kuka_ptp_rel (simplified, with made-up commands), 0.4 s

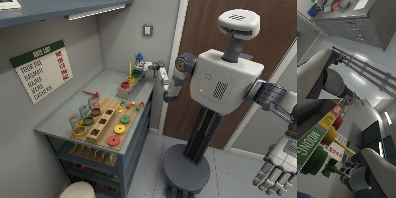R joints -6 11 121 102 99 -93 -151, 60 -684 1038, 49 -87 6, 86 49 12, 6, tips 15 35 124, 24 55 126, 6 57 125, -10 43 56, -22 42 51. L joints 116 88 -92 140 -100 82 -127, 400 310 1142, 0 0 -100, -100 0 0, 96, tips 15 12 123, 21 -106 124, 4 -106 125, -13 -107 122, -28 -104 102. Torso joints 736. Base. Camera 850 184 1589, -60 -52 -61, -70 72 7

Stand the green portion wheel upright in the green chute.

R: PTP_REL {A1 -0.06, A2 -0.21, A3 -0.06, A4 -0.60, A5 -0.04, A6 -0.21, A7 -0.91}
R: GRIP(0.0)
